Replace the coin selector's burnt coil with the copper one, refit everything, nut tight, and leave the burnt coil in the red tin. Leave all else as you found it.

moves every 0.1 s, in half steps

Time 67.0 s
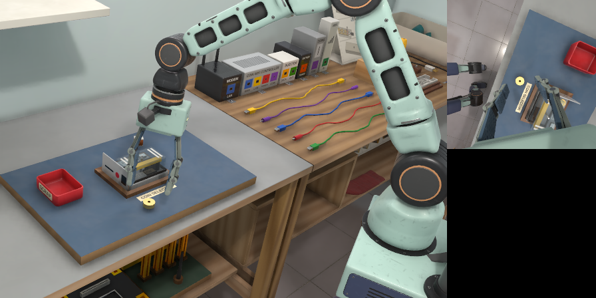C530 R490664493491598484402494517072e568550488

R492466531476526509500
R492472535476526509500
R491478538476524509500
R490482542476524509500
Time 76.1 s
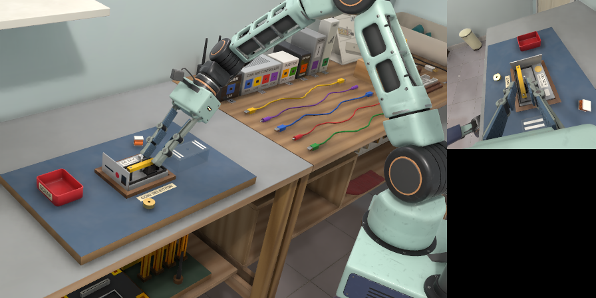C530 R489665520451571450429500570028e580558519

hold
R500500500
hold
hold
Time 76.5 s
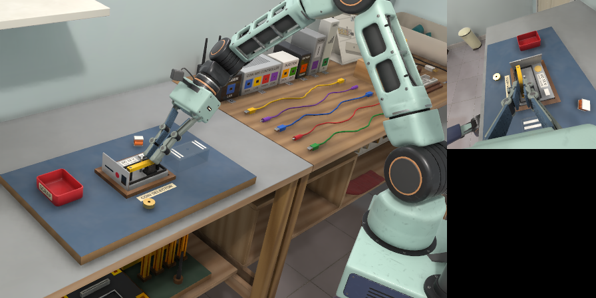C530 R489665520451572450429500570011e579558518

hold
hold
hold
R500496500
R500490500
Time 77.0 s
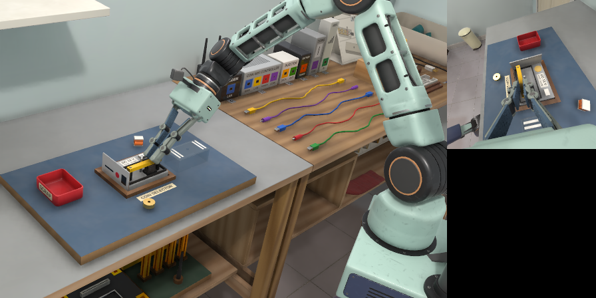C530 R489665520451572450429500570010e580558518

R500488500
hold
R500498500
hold
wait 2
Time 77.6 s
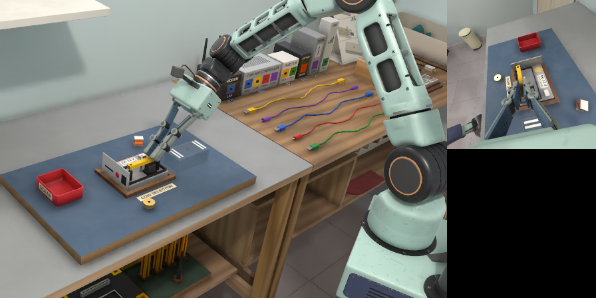C530 R489663520451572450429500570010e580557518

R500494500
R500488500
R500478500
R506476498
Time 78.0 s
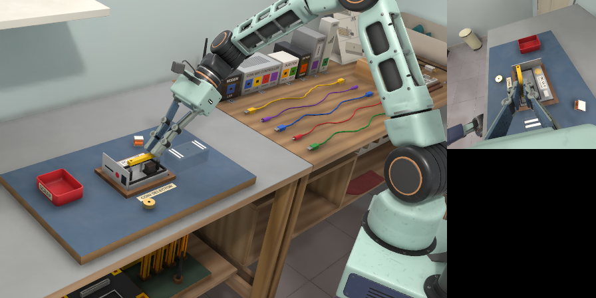C530 R489661520451572450429500570010e581556516

R528500489
R554530480
R564548476e530496512
R562554477
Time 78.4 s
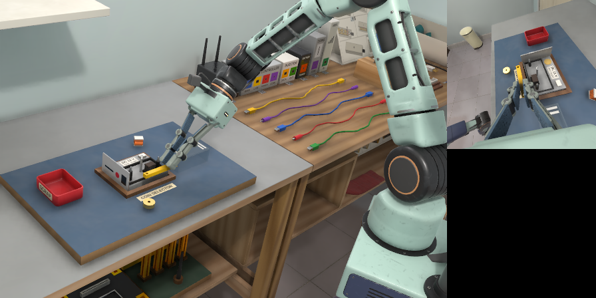C530 R498665517450572451429499571010e586554516

R552552480
R539546483
R522532490
R507516497
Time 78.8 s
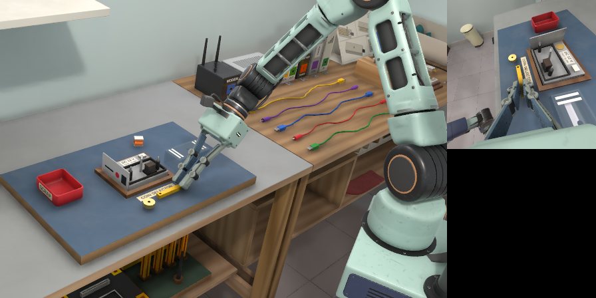C530 R507675513451571450429500570010e588555520

R500506500
R498504501
hold
hold
R500502500500500500510
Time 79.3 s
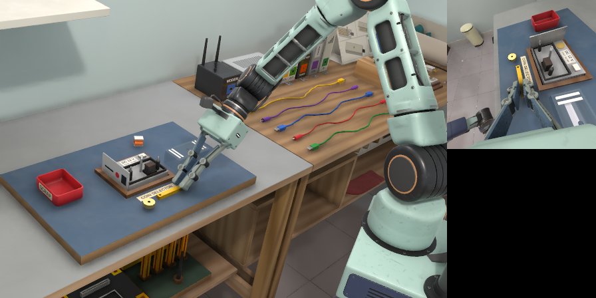C530 R507676513451572451429500570010e588556520

hold
hold
hold
R500498500
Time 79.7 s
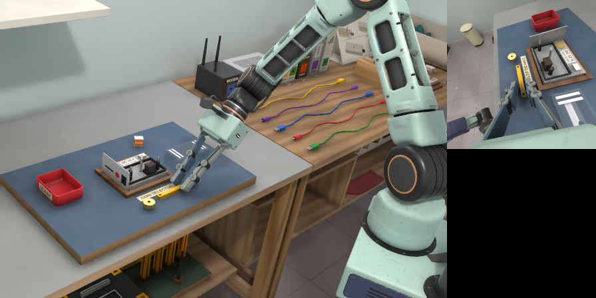C530 R507676513451572450429500570020e588556521

R500486500
R496472501500500500509
R479454508
R457442516
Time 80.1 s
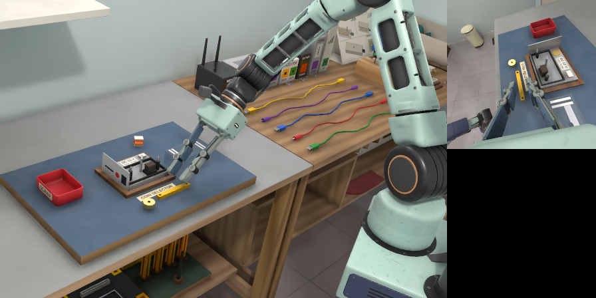C530 R504668514451572451429500570029e588553517

R437442526
R426450530
R436478524
R459506515
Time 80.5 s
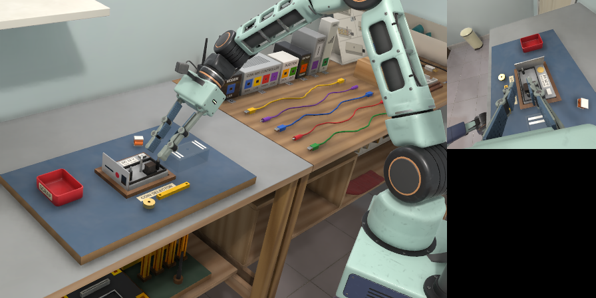C530 R490661520452572450428500570029e582555516

R481518507
R494518502
R500510500
hold
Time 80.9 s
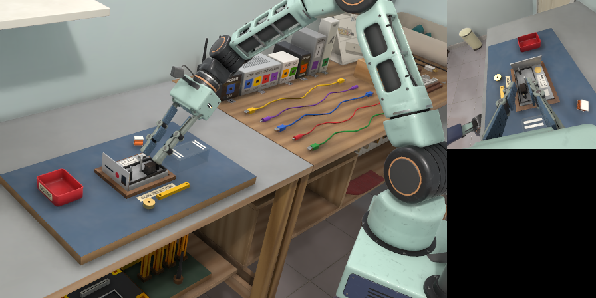C530 R489663521451572450429500570029e580558518

hold
hold
hold
R500514500
R500526500
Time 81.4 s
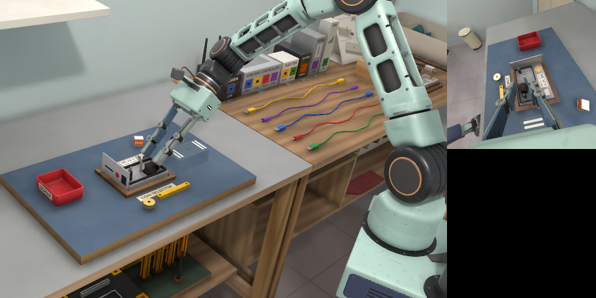C530 R489665521451572450429500570029e580558519

R500526500
R502516499
hold
R500502500
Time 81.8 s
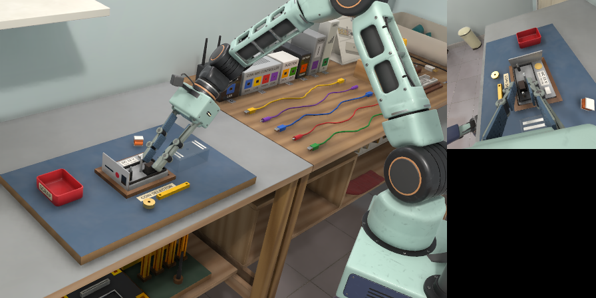C530 R489668521451572450429500570029e579560520

hold
R500500500500500500480
hold
hold
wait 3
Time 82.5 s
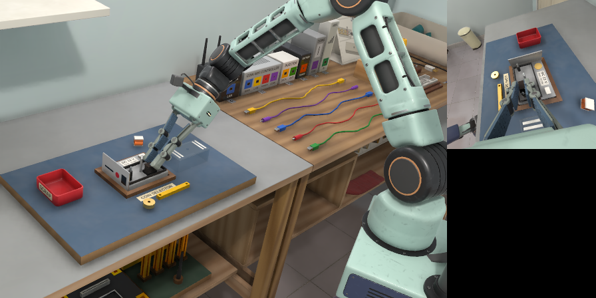C530 R489668521451572450429500570015e579560520

hold
hold
R500498500500500500495
R500490500
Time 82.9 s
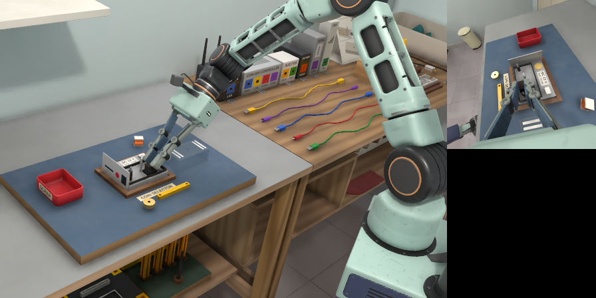C530 R489668521451572450429500570014e579560520

R500486500
hold
hold
R500498500
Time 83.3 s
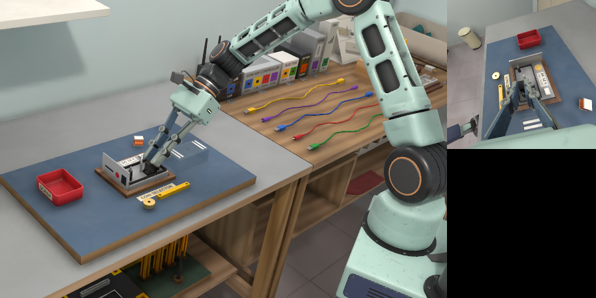C530 R489667521451572450429500570014e580559519

hold
hold
hold
R500488500
R500474500
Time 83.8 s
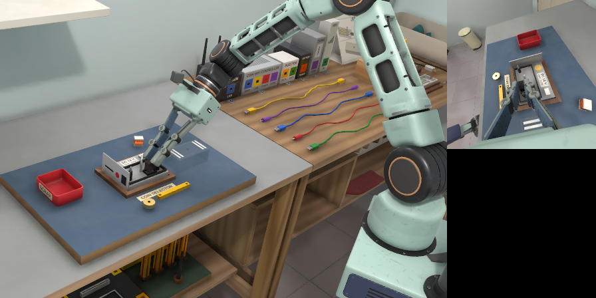C530 R489666520451572450429500570014e580559519

R500462500
R497452499
R482436492
R463428480
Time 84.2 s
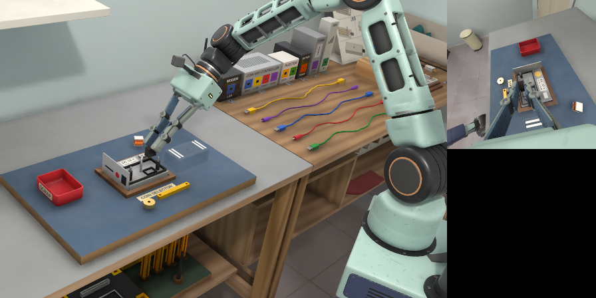C530 R488655520451572450429500570014e582554514

R438450466
R420478457
R412506454
R413518451501502502500
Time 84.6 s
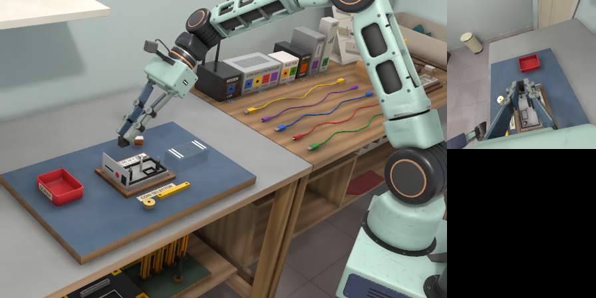C530 R472649511452572450428501570014e574556510

R413528451
R417534454
R417540456
R422542459
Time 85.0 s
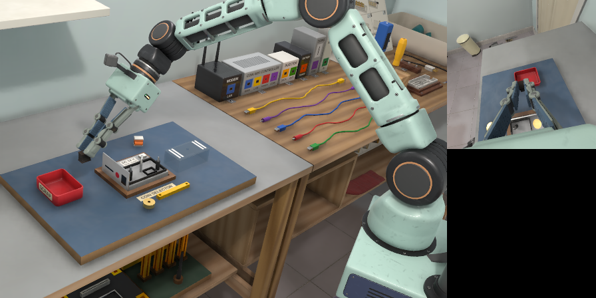C530 R453656501452572450429500570014e560566509

R438538466
R457530478
R479522491
R495518498
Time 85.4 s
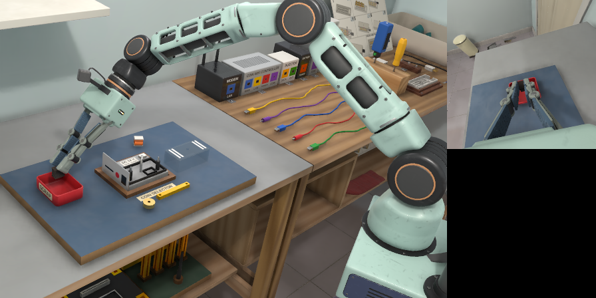C530 R443663496451572451429500570014e553573507

R501510502
hold
R500500500
hold
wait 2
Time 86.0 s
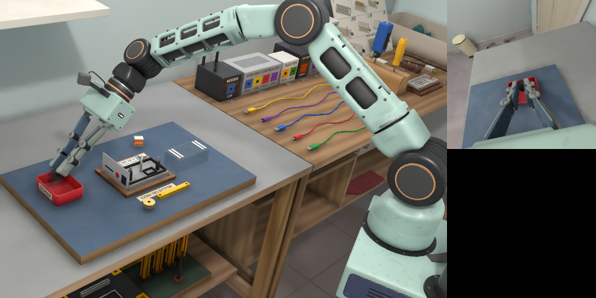C530 R443664496451572451429500570014e552574508

R501520497
R502538495
R500540496498500501500
R500526500
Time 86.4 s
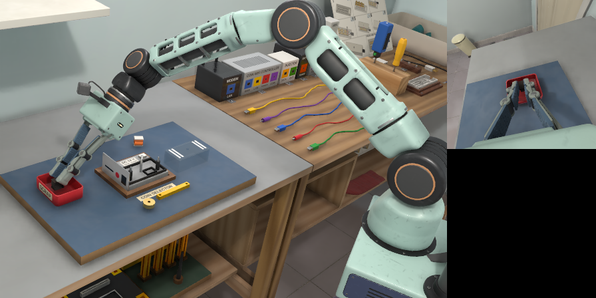C530 R443670495451572450429500570014e551576509

R500518500
R500510500
hold
hold
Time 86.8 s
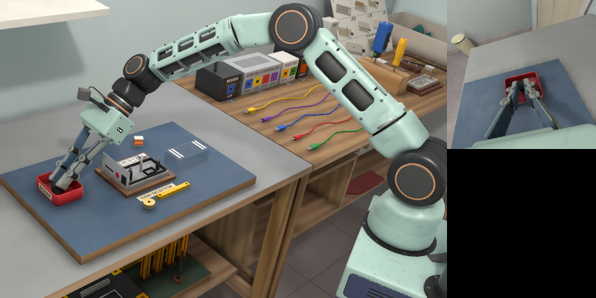C530 R443672495451571450429500570014e551578509

R503504501500500500510
R503504501500500500507
hold
hold
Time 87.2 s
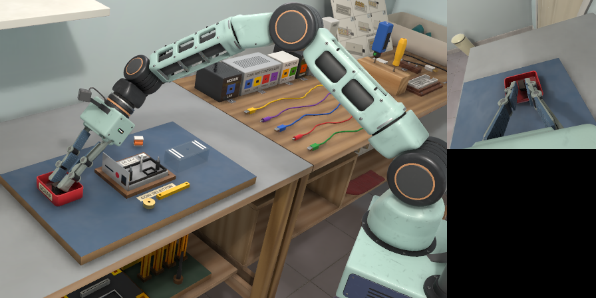C530 R443673495451571450429500570021e551578510

R500490500
R498474501
R507458512500504500512
R522452535500512500500
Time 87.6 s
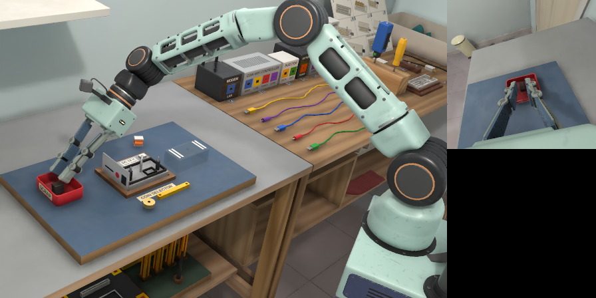C530 R445666497449571451431500572025e552575509

R536458561499518503500e550456520
R545470579499520503500e554462529
R551482590498520501500
R553488591498520501500
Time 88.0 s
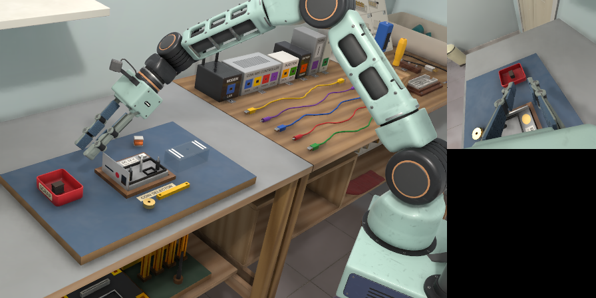C530 R455660515441570459443500582033e564566514

R554496593498520501500
R552498594499520503500
R552502592499520503500
R553506589498518501500
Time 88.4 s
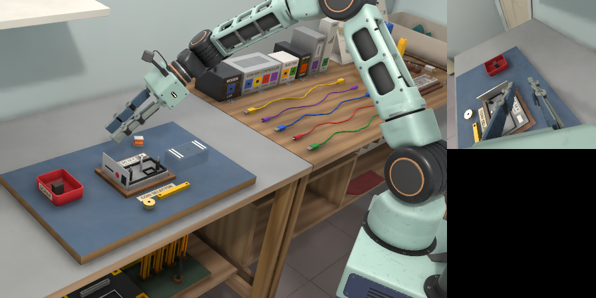C530 R467660535434568468456500590033e574563519

R553512591500518500500
R553518591500520500500
R545522579499520503500
R530526553499520503500
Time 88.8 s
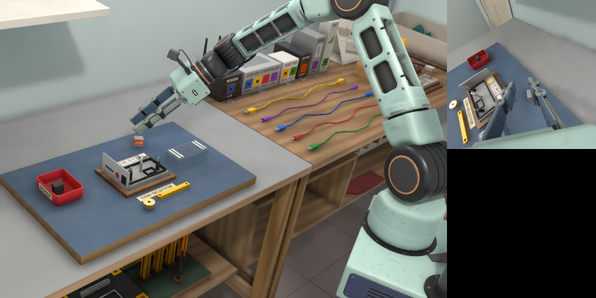C530 R477664553429567478470500595033e581563525

R518528530500516500500
R506522511500508500500
R501514502
R500508500
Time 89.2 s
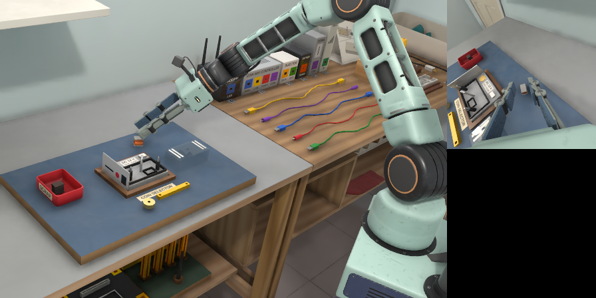C530 R479668555428567481475500597033e583565528

hold
hold
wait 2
R500514500
R501526502
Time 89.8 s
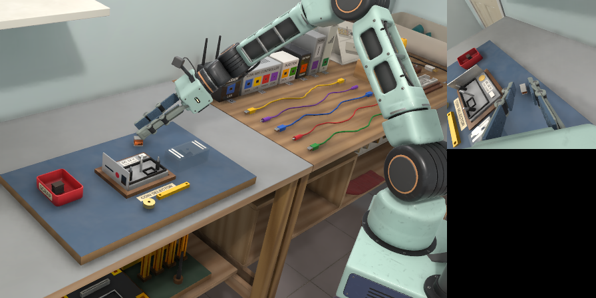C530 R479669555428567482475500597034e582565528

R501528502
R500518500
R500510500
hold
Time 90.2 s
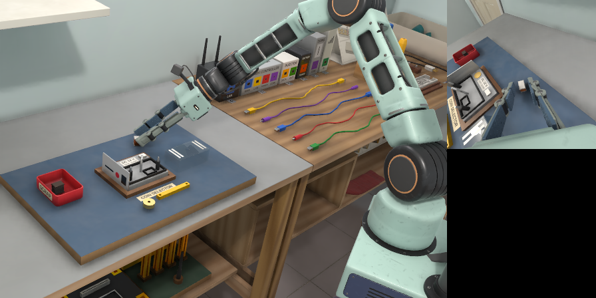C530 R479674556428567481475500597033e582568530

R500500500
R500498500500502500476
hold
R500500500
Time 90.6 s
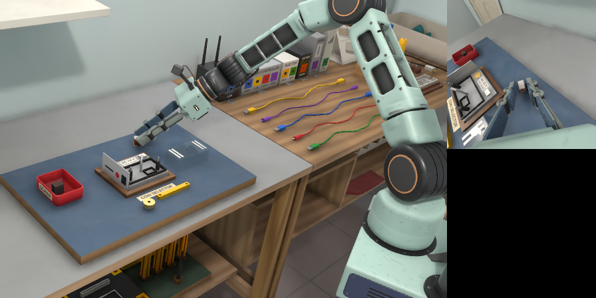C530 R479674556428567482476500597021e582568530

hold
hold
hold
R500500500500500500495
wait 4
R500494500
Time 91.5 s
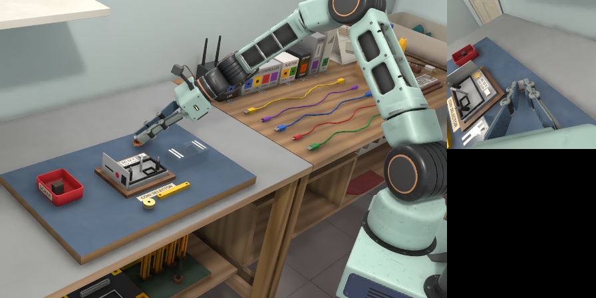C530 R479674556428567482476500597014e582568530

R500486496500496500500
R510472469500484500500
R518458440500472500500
R525454418500466500500
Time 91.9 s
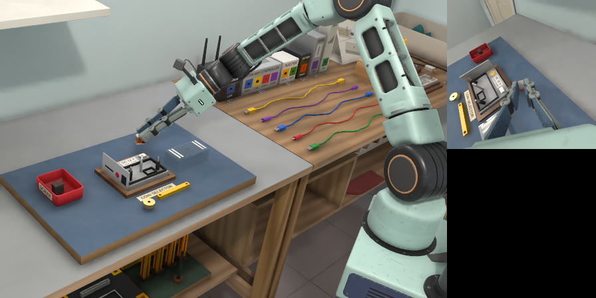C530 R481666547431567472463500593014e583564527

R528460404499462498500
R530470399499462498500
R531478401500464500500
R524498422498464501500
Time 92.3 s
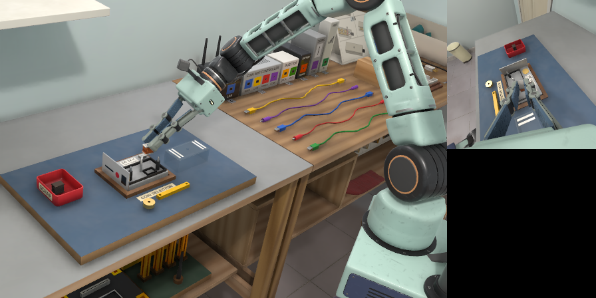C530 R488661525441567456439499579014e585557520

R517516449497466499500e487520516
R506522476497478499500
R502518493
hold
